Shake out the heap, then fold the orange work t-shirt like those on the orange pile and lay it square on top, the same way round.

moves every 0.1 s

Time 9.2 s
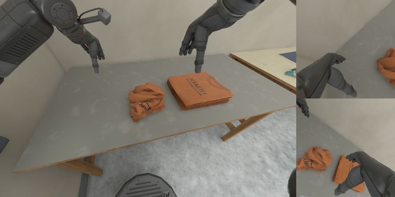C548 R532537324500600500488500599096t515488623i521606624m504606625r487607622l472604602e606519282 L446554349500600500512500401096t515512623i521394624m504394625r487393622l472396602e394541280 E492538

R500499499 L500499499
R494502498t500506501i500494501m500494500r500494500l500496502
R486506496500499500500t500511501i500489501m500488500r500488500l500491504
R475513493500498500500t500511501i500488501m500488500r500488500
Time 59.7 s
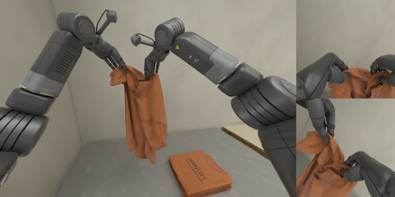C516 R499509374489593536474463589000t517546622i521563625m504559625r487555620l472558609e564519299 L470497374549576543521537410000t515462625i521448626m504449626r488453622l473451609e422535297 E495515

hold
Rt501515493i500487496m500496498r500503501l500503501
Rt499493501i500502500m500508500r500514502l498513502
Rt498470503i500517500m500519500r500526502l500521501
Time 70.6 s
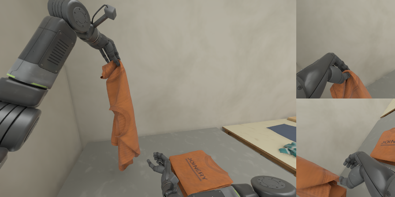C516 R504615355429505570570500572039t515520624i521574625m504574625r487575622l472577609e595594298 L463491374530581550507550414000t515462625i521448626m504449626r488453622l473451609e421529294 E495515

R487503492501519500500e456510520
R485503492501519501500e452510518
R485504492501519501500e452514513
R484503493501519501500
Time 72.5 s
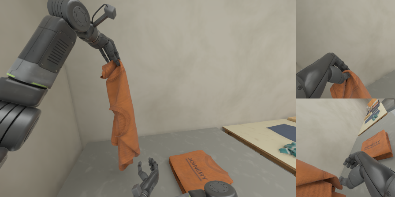C516 R495618352466503594594500534039t515519624i521574625m504574625r487575622l472577609e562608304 L463490374530581550507550414000t515462625i521448626m504449626r488453622l473451609e422528294 E495515

Rr500499500
R499499501t500502500i500499500m500499500l500499500
R497499503t500507500i500497500m500498500
R493498508t500502500i500499500m500499500
R491499512t500499500
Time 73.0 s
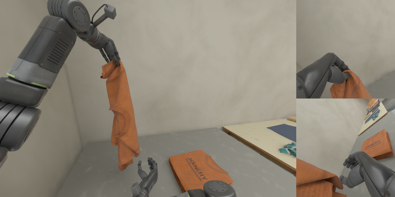C516 R494618354466503594594500534033t515524624i521572625m504572625r487574622l473576609e560608304 L463490374530581550507550414000t515462625i521448626m504449626r488453622l473451609e422528294 E495515

R490499515m500501500
R491499517
R493498518
R495499518
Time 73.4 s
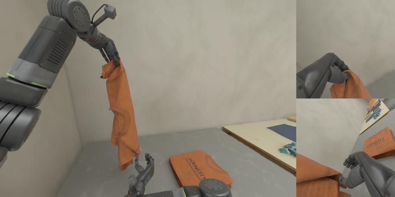C516 R490618361467503594594500533037t515521624i521573625m504573625r487574622l473576609e557607305 L463490374530581550508550414000t515462625i521448626m504449626r488453622l473451609e422528294 E495515

R497499518
R498499518
R498499516
R499499512
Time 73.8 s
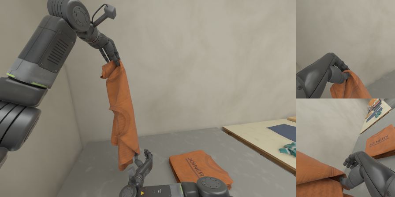C516 R489618369467503594594500533038t515521624i521573625m504573625r487574622l473576609e555605306 L463490374530581550508550414000t515462625i521448626m504449626r488453622l473451609e422528294 E495515

R500498507
hold
hold
hold
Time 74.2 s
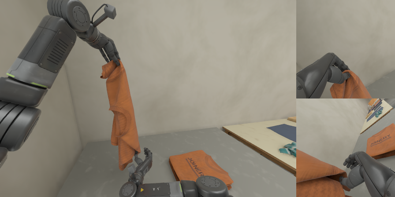C516 R489618371466503594594500534038t515521624i521573625m504573625r487574622l473576609e554605306 L463490374530581550508550414000t515462625i521448626m504449626r488453622l473451609e422528294 E495515

hold
hold
hold
hold
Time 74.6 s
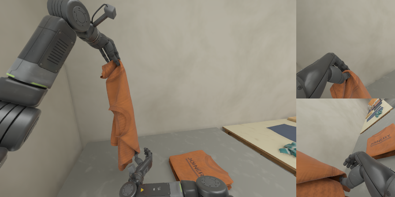C516 R489618371466503594594500534038t515521624i521573625m504573625r487574622l473576609e554605306 L463490374530581550508550414000t515462625i521448626m504449626r488453622l473451609e422528294 E495515

hold
hold
hold
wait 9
R499498501t500504500i500496500m500495500r500495500l500495500
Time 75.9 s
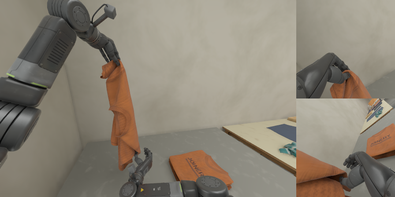C516 R489618371466503594594500534038t515521624i521573625m504573625r487574622l473576609e554605306 L463490374530581550507550414000t515462625i521448626m504449626r488453622l473451609e422528294 E495515

R498498504
R498497505i500496500m500495500r500495500l500495500
R499497505t500503500i500496500m500495500r500495500l500495500
Rt500503500i500496500m500495500r500495500l500495500
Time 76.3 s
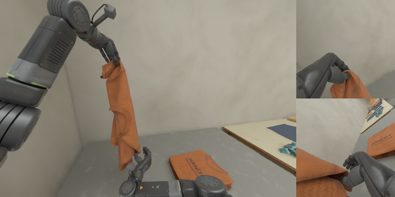C516 R488617373467503594594500533028t515524624i521568625m504568625r487568622l473570609e553604306 L463490374530581550508550414000t515462625i521448626m504449626r488453622l473451609e422528294 E495515

Ri500496500m500495500r500495500l500495500
Rt500503500i500496500m500495500r500494500l500495500
Rt500503500i500496500m500495500r500494500l500495500
Rt500503500i500496500m500495500r500494500l500495500
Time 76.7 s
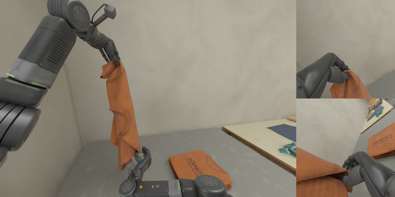C516 R488617373466503594594500534019t515528624i521563625m504561625r487561622l473564609e553604306 L463490374530581550507550414000t515462625i521448626m504449626r488453622l473451609e422528294 E495515

Rt500504500i500496500m500495500r500494500l500495500
Rt500504500i500496500m500495500r500494500l500495500
Rt500504500i500496500m500495500r500494500l500495500
R501499500t500504500i500495500m500494500r500494500l500495500
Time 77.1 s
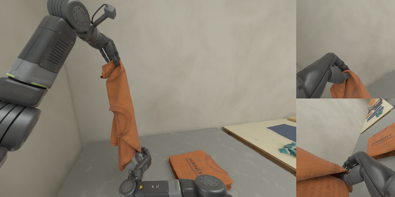C516 R488617373466503594594500534010t515532624i521559625m504555626r487554622l472558609e553604306 L463490374530581550508550414000t515462625i521448626m504449626r488453622l473451609e422528294 E495515

Rt500504500i500495500m500494500r500494500l500495500
Rt500504500i500495500m500494500r500494500l500495500
Rt500504500i500495500m500495499l500495500
Rt500504501i500495500l500496500
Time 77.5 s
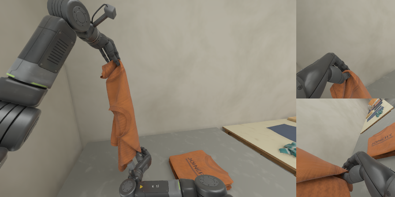C516 R488617374467503594594500533000t515536624i521553626m504548626r487547622l472552609e553604306 L463490374530581550508550414000t515462625i521448626m504449626r488453622l473451609e422528294 E495515

Rt500505500i500494499l500497500
Rt500506500
Rt499509499i500495498
Rt500509497i500494498m501498499
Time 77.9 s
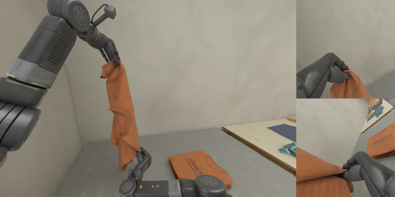C516 R488617374466503594594500534000t515537626i521552626m503548625r487546622l472549609e553604306 L463490374530581550508550414000t515462625i521448626m504449626r488453622l473451609e422528294 E495515

Rt501520492i499488495m501494497
Rt503530486i498482492m501491496
Rt503533484i497481491m501491495
hold
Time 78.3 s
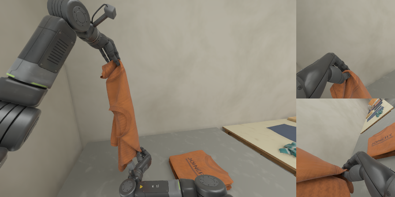C516 R488617374466503594594500534000t515538625i521551626m503546625r487546622l472549609e553604306 L463490374530581550508550414000t515462625i521448626m504449626r488453622l473451609e422528294 E495515

hold
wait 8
R500499503500498502500 L499500498
R500498508500495506500 L497502498500500501500
R501496514500491509500 L495504498499499502500
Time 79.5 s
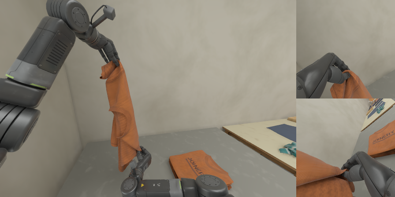C516 R487617376462501593592505538000t516539625i521551626m503546625r487546622l472549609e554604306 L462491374530582550507550414000t515462625i521448626m504449626r488453622l473451609e421529294 E495515

R502495517499488512500 L495505498
R503493518499486513500 L496504498
R503491518500486514500 L496503498500500501500
R504488516501486513500 L496502497499499502500
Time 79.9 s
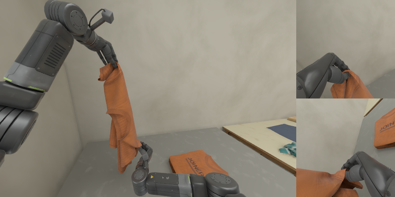C516 R487614383446493584581521554000t516539625i521551626m503546625r487546622l472549609e562602307 L459493373528583549507549413000t515462625i521448626m504449626r488453622l473451609e419530294 E495515

R506486515501486513500 L496503497
R508484513502486513500 L497502498
R510483511502486512500 L497503498500500501500e494501499
R512481509502485512500 L496503498
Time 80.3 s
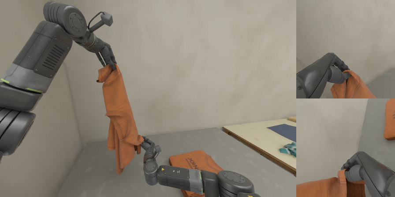C516 R490608388433480571564533569000t516539625i522551626m503546625r487546622l472549609e572599306 L457495373526584548507548413000t515462625i521448626m504449626r488453622l473451609e417531294 E495515

R513479507503485511500 L495503498499499501500
R510475504505484506500 L496503498499499501500
R506472502508484501500 L497502498
R504470500509484498500 L496502498500500502500
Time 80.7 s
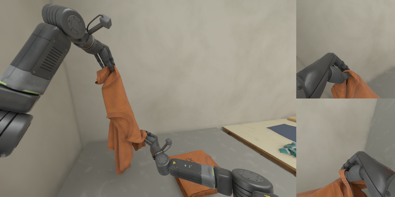C516 R493598390420470553544531584000t516539625i522552626m503547625r487546622l472549609e582595304 L456497373524584548507548412000t515462625i521448626m504449626r488453622l473451609e415532294 E495515

R503472498509484496500 L495503498
R504473495509484494500 L495503497499499501500
R505475492509484493500 L495503497499499501500
R506477490508485493500 L496502497
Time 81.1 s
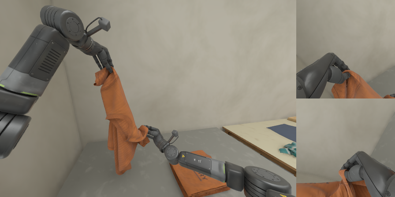C516 R494587387409472530526517595000t515539625i522552626m503547625r487546622l472549609e590590302 L453499373522585547507547412000t515462625i521448626m504449626r488453622l473451609e414533294 E495515

R507481489508485493500 L496502498500499501500
R507486489506487493500 L497502498
R505490489505489493500 L497502499
R503490489504491494500 L497501499500500501500
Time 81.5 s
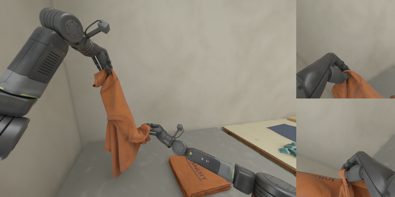C516 R496582382403480511510507599000t515539625i522552626m503547625r487546622l472549609e595593299 L452500373521585547507547412000t515462625i521448626m504449626r488453622l473451609e413534294 E495515

R507492490504491492500 L496501498
R513493487504490490500 L496502497499500501500
R517494483505487488500e496524488 L495503497499499501500
R517492481505486488500 L496502498
